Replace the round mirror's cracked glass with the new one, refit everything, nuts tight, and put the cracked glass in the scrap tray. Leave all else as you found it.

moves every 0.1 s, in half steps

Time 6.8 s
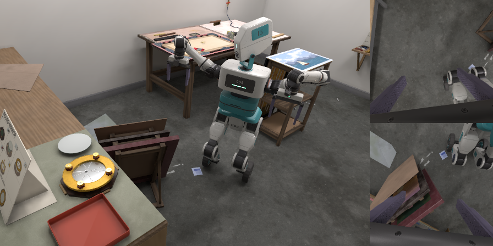C534 R501698662500600500589500455128e502651734 L651699565500600500411500545128e710649608

hold
R500496500 L500496500
R500488500e500488500 L500488500e500488500
R500476500e500474500 L500476500e500474500
R500466500e500464500 L500466500e500464500
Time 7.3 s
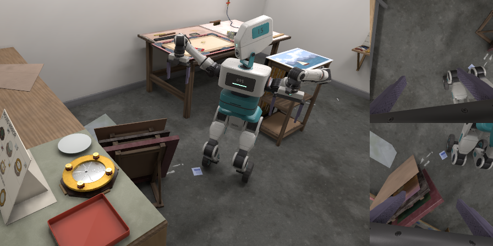C534 R501694662500600500589500455128e502648734 L651695565500600500411500545128e710646608

R500456500e500460500 L500456500e498460499
R500450500e503456499 L500450500e497456501
R500452500e503456499 L500452500e497458501
R500460500e500460500 L500460500e500462500
R500464500e499462502 L500464500e501462498
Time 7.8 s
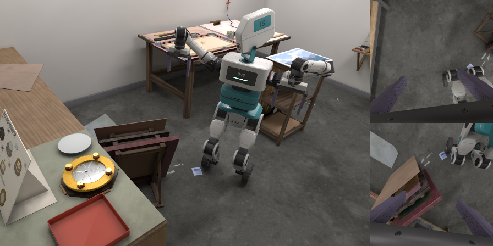C534 R501681662500600500589500455128e503637734 L651682565500600500411500545128e710635608

R500462500e499460502 L500462500e500460500
R500460500e500460500 L500460500e500460500
R500458500e500460500 L500458500e500460500
R500458500e500460500 L500458500e500460500
R500460500e500460500 L500460500e500460500
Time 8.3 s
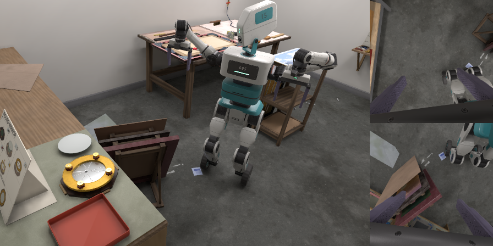C534 R501670662500600500589500455128e503625734 L651670565500600500411500545128e710623608

R500462500e500460500 L500462500e500460500
R500464500e500462500 L500464500e502460501
R500462500e500462500 L500462500e500460500
R500460500e500462500 L500460500e500462500
R500462500e500462500 L500462500e500462500
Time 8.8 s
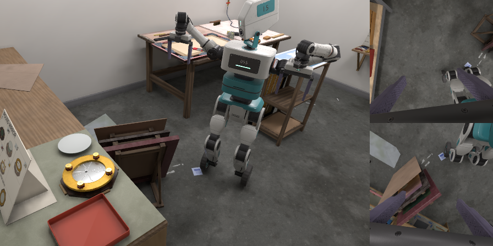C534 R501659662500600500589500455128e503615734 L651660565500600500411500545128e710612608

R500466500e499464502 L500466500e503464499
R500474500e497466503 L500472500e504464500
R500484500e497476501 L500484500e503474499
hold
R500498500
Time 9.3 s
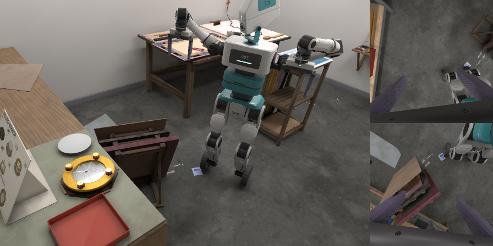C534 R501654662500600500589500455128e502607734 L651655565500600500411500545128e710605608

hold
hold
hold
L500498500 B502500501
B509500507
B521500518
